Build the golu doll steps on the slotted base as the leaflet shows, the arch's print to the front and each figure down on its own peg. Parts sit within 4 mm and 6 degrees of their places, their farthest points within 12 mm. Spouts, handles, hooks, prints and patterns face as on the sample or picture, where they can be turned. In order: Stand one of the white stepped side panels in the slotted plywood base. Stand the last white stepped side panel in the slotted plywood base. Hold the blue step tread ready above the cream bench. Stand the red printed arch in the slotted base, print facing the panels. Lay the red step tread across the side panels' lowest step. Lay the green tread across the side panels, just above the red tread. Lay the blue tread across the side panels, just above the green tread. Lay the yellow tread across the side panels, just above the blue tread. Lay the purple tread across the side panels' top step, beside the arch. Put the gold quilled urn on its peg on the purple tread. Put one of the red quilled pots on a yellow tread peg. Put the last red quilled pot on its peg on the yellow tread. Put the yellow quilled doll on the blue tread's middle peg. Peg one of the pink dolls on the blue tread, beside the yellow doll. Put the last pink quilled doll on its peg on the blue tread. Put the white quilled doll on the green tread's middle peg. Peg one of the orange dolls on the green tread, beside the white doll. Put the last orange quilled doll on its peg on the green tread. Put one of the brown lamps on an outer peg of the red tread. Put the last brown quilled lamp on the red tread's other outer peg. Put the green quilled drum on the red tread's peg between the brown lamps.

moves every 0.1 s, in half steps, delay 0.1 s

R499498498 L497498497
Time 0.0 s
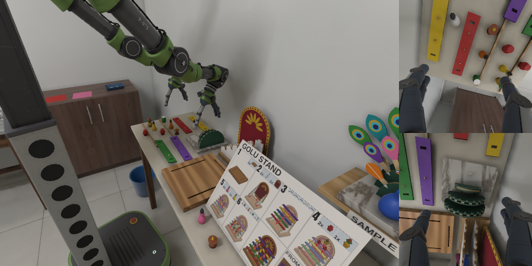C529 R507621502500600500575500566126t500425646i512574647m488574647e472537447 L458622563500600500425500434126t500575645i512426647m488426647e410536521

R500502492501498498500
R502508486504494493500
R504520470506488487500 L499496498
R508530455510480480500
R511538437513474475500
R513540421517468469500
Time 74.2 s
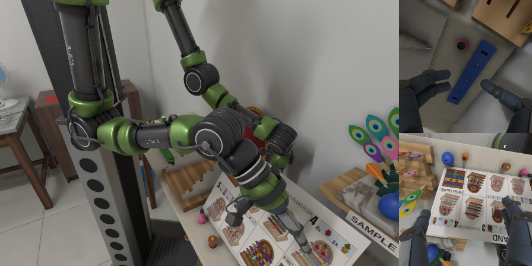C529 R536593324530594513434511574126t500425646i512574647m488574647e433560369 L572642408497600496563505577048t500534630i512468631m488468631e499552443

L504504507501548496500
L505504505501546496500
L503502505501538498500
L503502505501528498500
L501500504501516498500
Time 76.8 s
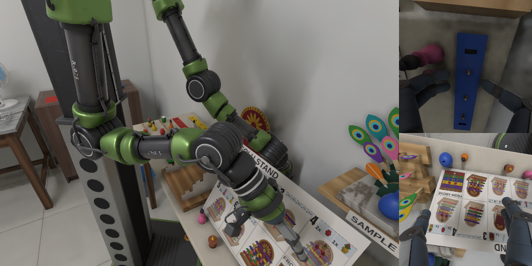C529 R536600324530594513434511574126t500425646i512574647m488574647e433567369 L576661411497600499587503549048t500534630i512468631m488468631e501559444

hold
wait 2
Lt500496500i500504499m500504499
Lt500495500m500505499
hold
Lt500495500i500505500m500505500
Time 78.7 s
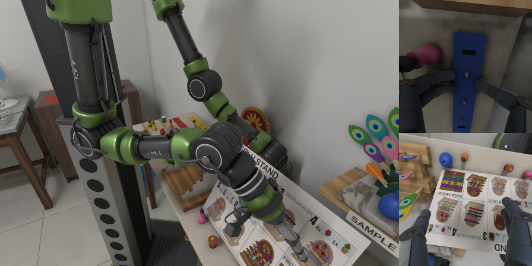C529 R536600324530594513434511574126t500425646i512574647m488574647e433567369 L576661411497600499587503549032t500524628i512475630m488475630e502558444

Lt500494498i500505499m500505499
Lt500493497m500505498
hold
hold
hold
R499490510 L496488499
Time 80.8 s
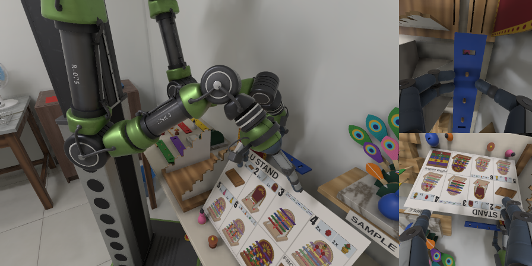C529 R539580349530594513434511574126t500425646i512574647m488574647e433568361 L559601411498600498587503548032t500524628i512475630m488475631e481567456

L470404511
L477428508
L486458505
hold
hold
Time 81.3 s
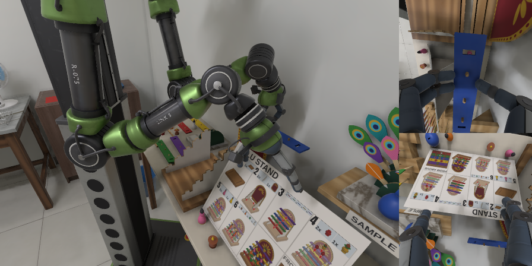C529 R539580349530594513434511574126t500425646i512574647m488574647e433568361 L554585412498600498587503549032t500524628i512475630m488475631e481567455

L498498501
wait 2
B499500503
B495498512
B488496526
B482494540
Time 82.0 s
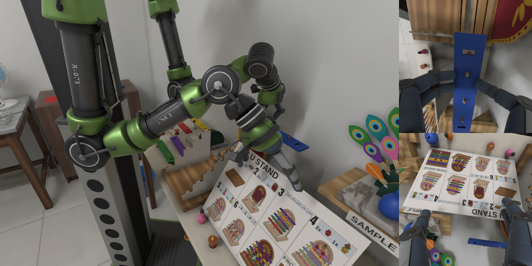C529 R539580350530594513433511574126t500425646i512574647m488574647e433568361 L554585414497600499587503550032t500524628i512475630m488475631e480567455

B476492552
B472490562
B469489570
B467488575
B465487578
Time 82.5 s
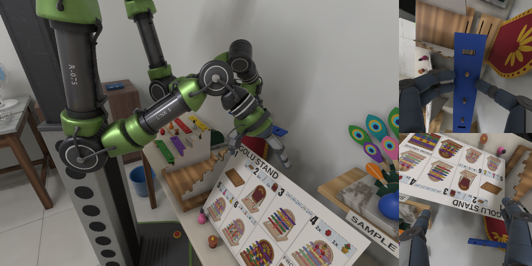C529 R537580368527594519420511559126t500425646i512574647m488574647e431568358 L539584433498600498576503565032t500524628i512475630m488475631e459567459

B465487579
B467487577
B469488572
B472490564
B476492554
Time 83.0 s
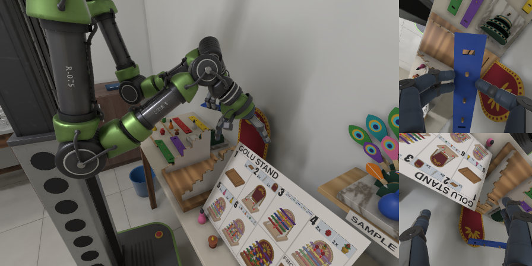C529 R529580391521594525407511535126t500425646i512574647m488574647e430568352 L513584454498600497555503584032t500524628i512475630m488475631e430567457

B481493542
B487495530
B493498516
hold
hold
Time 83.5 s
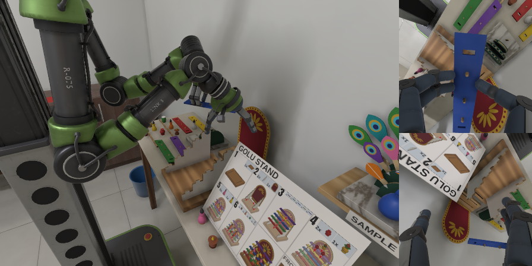C529 R522580401517594528403511522126t500425646i512574647m488574647e430568350 L498584462499600497543503590032t500524628i512475630m488475631e415567454

hold
hold
hold
R496496499t500501500i500499500m500499500 L495498497
R501494513497496497500t500509500i500491500m500491500 L489506487499500496500
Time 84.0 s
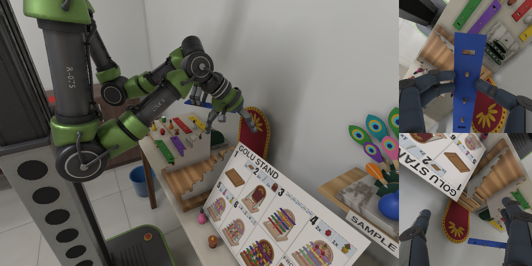C529 R523580402517594528403511522126t500425646i512574647m488574647e430568350 L499585462499600497543503590032t500524628i512475630m488475631e415567454

R509490529493490494500t500512500i500488500m500488500 L480516474496500491500
R518482555489480489500t500511500i500489500m500489500 L463532451492500483500
R527474578486472484500t500511499i500490499m500490499 L446544430490500477500
R532468598483464479500t500511500i500489500m500489500 L433554412487500472500
R536466607481462476500t500511500i500489500m500489500 L425558401486500467500
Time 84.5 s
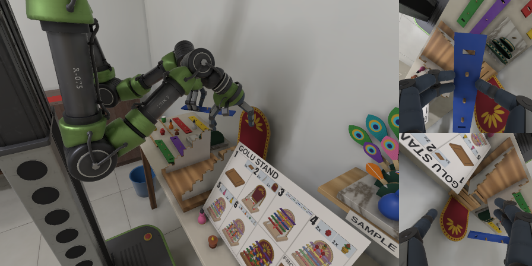C529 R526578409519595525402517513102t500440646i512559647m488559647e436569352 L495589455506600494543502590032t500524628i512475630m488475631e406569454

R538466614482460474500t500512500i500488500m500488500 L423560394484500467500
R541470617484460473500t500511500i500489500m500489500 L424558391485500465500
R546474620487460472500t500511500i500489500m500489500 L430552390483500464500
R550482621487460470500t500512500i500488500m500488500 L437546394482500466500
R556496623490462468500t500512500i500488500m500488500 L452532410485500471500
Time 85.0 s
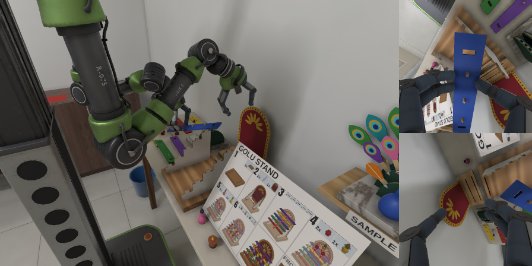C529 R534572431530593520407533483067t500457646i512542647m488542647e450570364 L480600434529595485543501590032t500524628i512475630m488475631e381569461

R561514622494464469500t500512500i500488500m500488500 L467520431489500478500
R564538608497470474500t500513500i500488500m500488500 L482508458
R563558589499476481500t500509500 L491504479495500495500
R552564560t500506498i500495499m500495499 L496500491
R538556535502492494500t500504500i500497500m500497500
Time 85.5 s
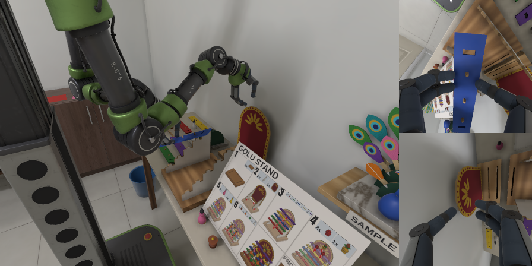C529 R547575455542588522422548460031t500476646i512524647m488524647e458568374 L474605421542588479543501590032t500524628i512475630m488475631e375567468

R521536516t500505499i500497499m500497499
R509518505t500511497i500492498m500492498
Rt500501500i500498500m500498500
R501500498501500498500t500506498i500495499m500495499
Rt500495502i500501501m500501501
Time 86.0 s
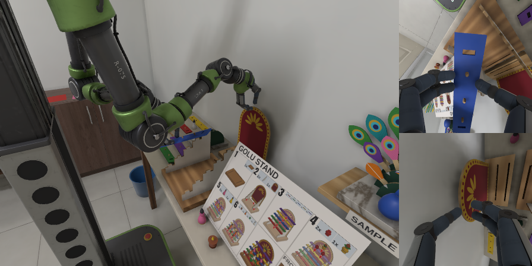C529 R552583460543587524424550458015t500485644i512518645m488518645e460567376 L474605420542588478543502590032t500524628i512475630m488475631e375567469

hold
hold
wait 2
L501498498
hold
hold
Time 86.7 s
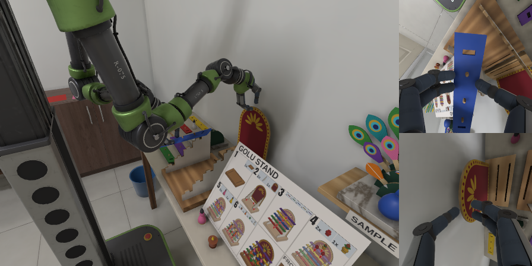C529 R553583460544586524425550458021t500480646i512518646m488518646e460567376 L474605421542588478543502590032t500524628i512475630m488475631e375567468

hold
R504508501
R511520505
R520536510
R524544513
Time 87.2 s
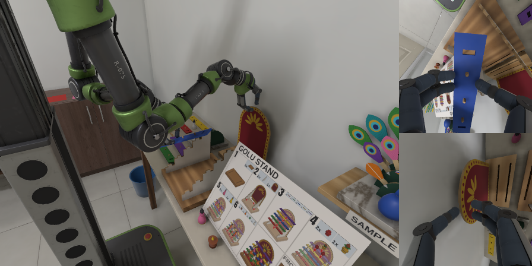C529 R554585460544587524425550458021t500480646i512518646m488518646e460567376 L474605420542588478543502590032t500524628i512475630m488475631e375567468

R522544512
R516536509
R511522505
R504510501
R500502500502500501500
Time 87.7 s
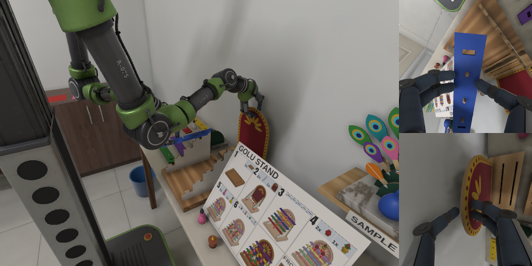C529 R558593463544587524425550458021t500480646i512518646m488518646e463566378 L474605421542588478543502590032t500524628i512475630m488475631e375567468

hold
hold
Rt500504500i500496500m500496500
Rt500505500
Rt500505500i500495500m500495500
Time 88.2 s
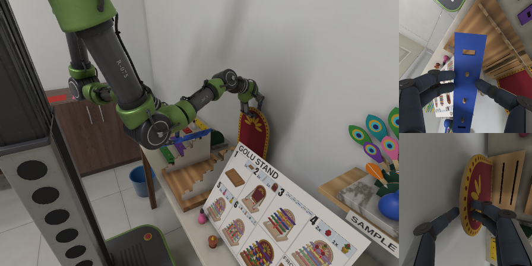C529 R558593463544587525424550458017t500482646i512517646m488517646e463566378 L474605420542588478543502590032t500524628i512475630m488475631e375567468

Rt500505500i500495500m500495500
Rt500505500i500495500m500495500
Rt500505500i500495500m500495500
Rt500501500i500499500m500499500
Rt500505498i500497499m500497499
Rt500509495i500494497m500494497
Rt500511494i500492496m500492496
Rt500510495
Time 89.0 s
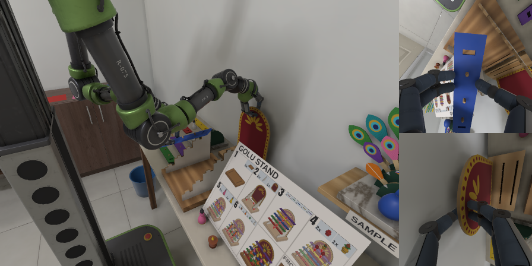C529 R558593463543587525424550458005t500489645i512511646m488511646e463566378 L474605420542588478543502590032t500524628i512475630m488475631e375567468

Rt500510496i500492497m500492497
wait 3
R499496498497500503500
R497494497494500509500
R495492497489500518500
R491490495485500527500
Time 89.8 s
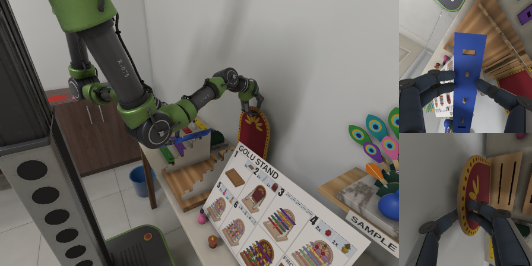C529 R558593463541588523423547457004t500489645i512511646m488511646e463566379 L474605420542588478543502590032t500524628i512475630m488475631e375567468

R491488495481500534500
R491486495479500538500
R489484495479500538500
R489482495482500535500
R489480495485500527500
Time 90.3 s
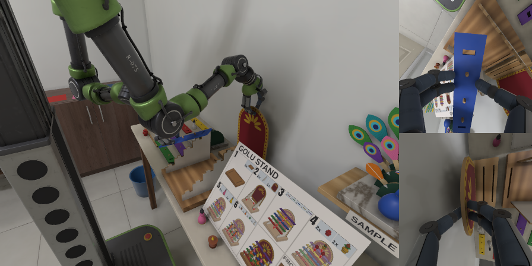C529 R556591462519598510415522453002t500491644i512511646m488511646e471562386 L474605421542588478543502590032t500524628i512475630m488475631e375567468

R489480493489500520500
R489478493t500506498i500491497m500491497
R489478493
R491478495
R493478496
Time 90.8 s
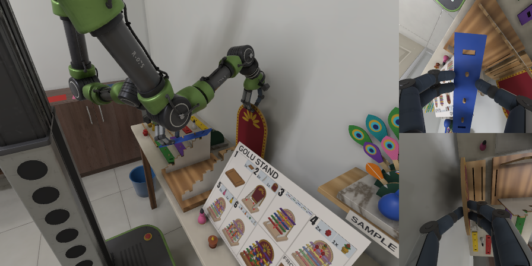C529 R554587460508600504413509452002t500491644i512510647m488510647e476559390 L474605420542588478543502590032t500524628i512475630m488475631e375567468

hold
hold
hold
hold
R499482498t500511495i500488494m500488494
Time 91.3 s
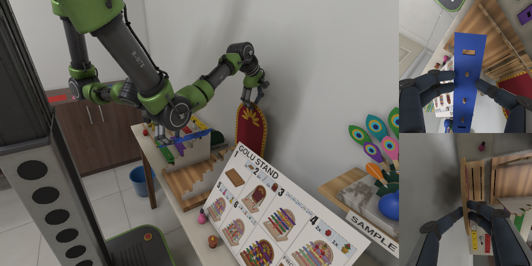C529 R553585460508600504413509452001t500491644i512510647m488510647e476559391 L474605421542588478543502590032t500524628i512475630m488475631e375567468

R497464497t500514494i500486493m500485493
R488436493t500515493i500485493
R475416487499500502500m500485493
R451410474499502504500i500485493
R427418462496502507500
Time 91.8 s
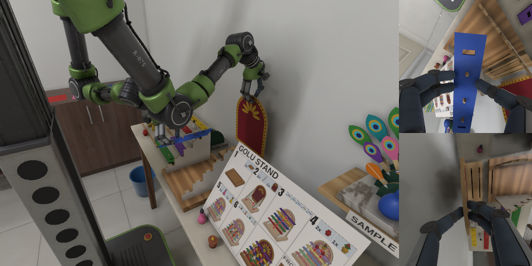C529 R551575459508600504413509452001t500492644i512510646m488510646e477558392 L474605420542588478543502590032t500524628i512475630m488475631e375567468

R406446448495502509500
R392474440493500511500
R392514438493498512500
R400546440493498512500
R422572452493498511500
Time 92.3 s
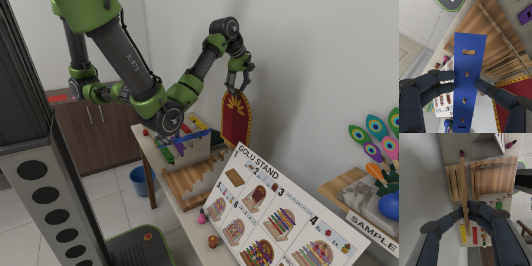C529 R532568449502600501412502452000t500492644i512510646m488510646e471562388 L474605420542588478543502590032t500524628i512475630m488475631e375567468

R445584467
R470576482
R486560492
R493536496499500502500t500513494m500484492
hold
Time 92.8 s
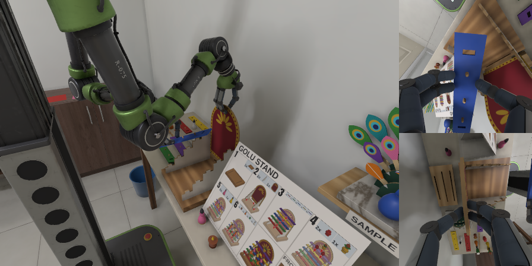C529 R523583443498600499413498451000t500492644i512510646m488510646e461567377 L474605420542588478543502590032t500524628i512475630m488475631e375567468

hold
hold
hold
R498502499501498498500
R499504502501498496500
R499508502502498494500
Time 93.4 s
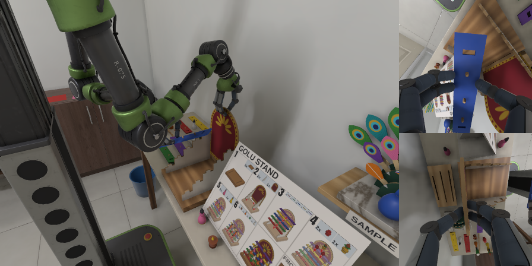C529 R523584443497600499413497451000t500492644i512510646m488510646e460567376 L474605420542588478543502590032t500524628i512475630m488475631e375567468

R499508504
R498506501503500497500
Ri500484492
hold
hold
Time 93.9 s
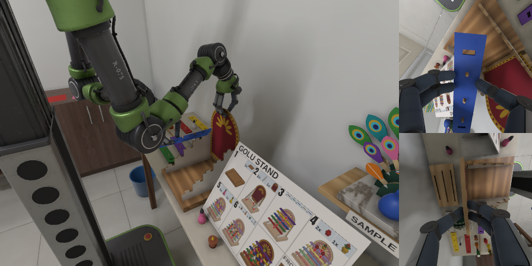C529 R523586444500600500413500451000t500492644i512510646m488510646e459567375 L474605420542588478543502590032t500524628i512475630m488475631e375567468

R501502498
R501506498
R501510498
R501512498
R499512498
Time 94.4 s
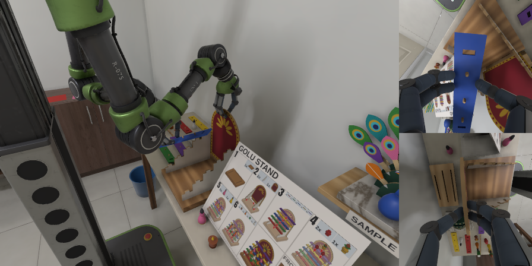C529 R524587444500600500413500451000t500492644i512509646m488510646e458568375 L474605420542588478543502590032t500524628i512475630m488475631e375567468

R499512498
hold
hold
hold
R498508499
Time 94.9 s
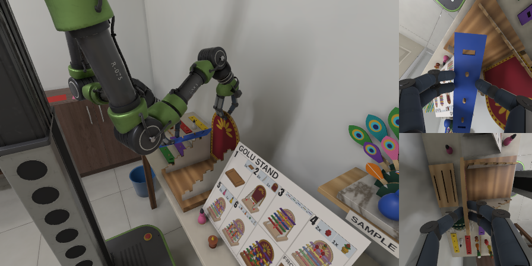C529 R524589444500600500413500451000t500492644i512509646m488509646e458568374 L474605420542588478543502590032t500524628i512475630m488475631e375567468

R498516499t500512495m500484492
R496522499
R497524497
R495526497
R497526497
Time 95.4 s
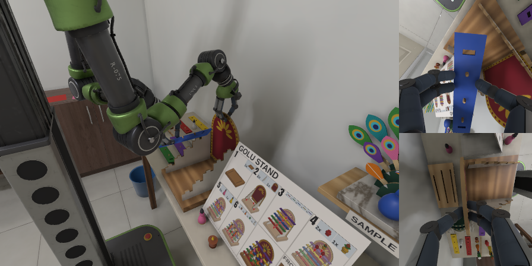C529 R524591444500600500413500451000t500492644i512509646m488509646e457568374 L474605420542588478543502590032t500524628i512475630m488475631e375567468

R497522497
R497514497
R496504499
R496498499 L498500499
R498496499
hold
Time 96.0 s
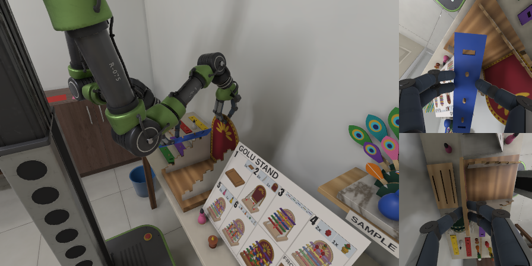C529 R523593444500600500413500451000t500491644i512509645m488509645e457568373 L474605420542588478543502590032t500524628i512475630m488475631e375567468

hold
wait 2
R496498499t500507497i500492497m500492497
Rt500501500i500499500m500499500
Rt500498500i500501500m500501500
Rt500497500i500503500m500503500
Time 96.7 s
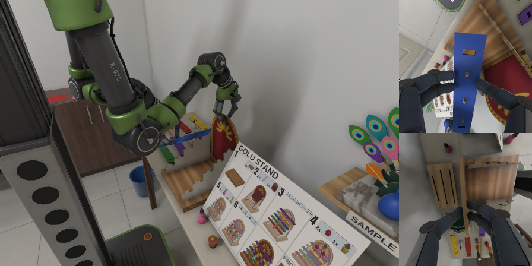C529 R523592444500600500413500451002t500490645i512510646m488510646e457568373 L474605420542588478543502590032t500524628i512475630m488475631e375567468

Rt500497499i500504499m500504499
Rt500492500i500507500m500507500
hold
Ri500505501m500505501
hold
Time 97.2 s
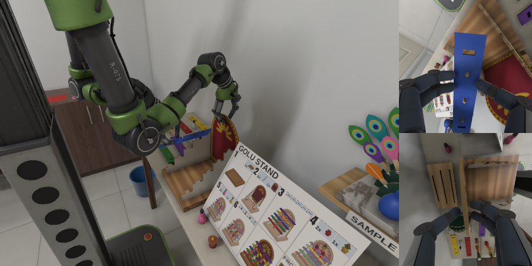C529 R523592444500600500413500451018t500482645i512517646m488517646e457568373 L474605420542588478543502590032t500524628i512475630m488475631e375567468

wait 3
R498484499 L482502499
R498468499 L461506500501500504500
R498450499 L427510501502500509500
R496442501m500501500 L398516502501498513500
R490446514 L375520504500498515500
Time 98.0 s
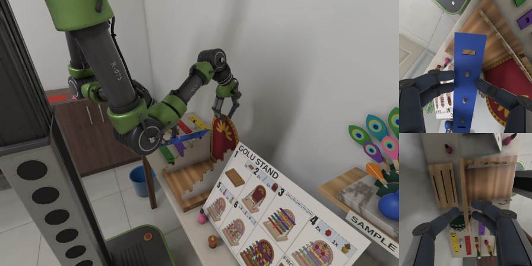C529 R523589444500600500413500451020t500481645i512518646m488518646e458568374 L469606421541589479543502590032t500524628i512475630m488475631e373567471

R483456526 L362522504502498517500
R478468536 L362522506501498519500
R478476536 L368520504501498519500
R483484524 L391518504500500515500
L419514501499500510500
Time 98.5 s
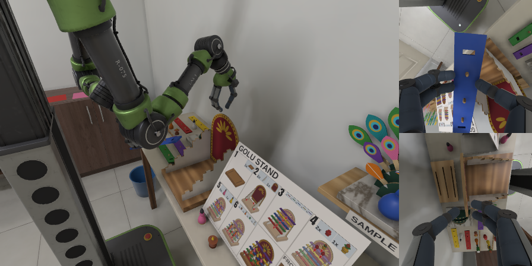C529 R520580449500600500413500451021t500481645i512518646m488519646e460566379 L443610422531593480541506591032t500524628i512475630m488475631e370562488

L452508500500500508500
hold
hold
L497500497
hold
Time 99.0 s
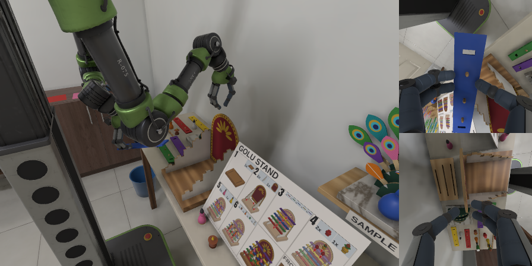C529 R519579450500600500413500451021t500481645i512518646m488519646e461566380 L433612422527594480540508591032t500524628i512475630m488475631e373559494

hold
Rt500497501i500503501m500503501
Rt500483505i500516504m500516504
Rt500466505i500535504m500534504
Rt500456501i500547500m500546500
Rt500462496i500536497m500535497 Lt500492496m500505499
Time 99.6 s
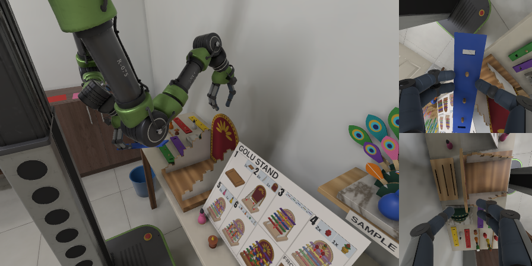C529 R520579450500600500413500451054t500464650i512535651m488535651e461566380 L433612422526594480540508591032t500524628i512475630m488475631e373559494

Rt500477495i500523495m500523495
hold
hold
hold
R493502512t500507500i500492500m500492500
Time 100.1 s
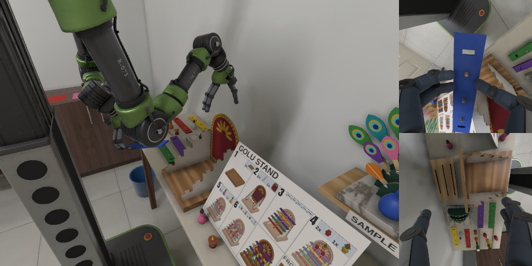C529 R520579450500600500413500451126t500426646i512573647m488573647e461566380 L433612422526594480540508591031t500524628i512475631m488475631e373559494

R484508529t500511500i500488500m500488500
R470516558t500510500i500489500m500489500
R457524584t500510499i500490499m500490499
R447530606498500501500t500510499i500489499m500489499
R442534617t500510500i500489500m500489500
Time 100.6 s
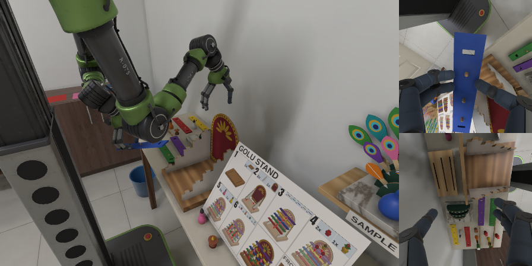C529 R515582460500600500413500451100t500440646i512557647m488557647e461565384 L433612422526594480540508591031t500524628i512475631m488475631e373559494

R438534622t500511500i500488499m500488499
R438534624t500512497i500488494m500487494
R436534624501500502500t500511494i500488490m500487490
R438534622t500513487i500489487m500489487
R440534616t500507491i500495493m500496493
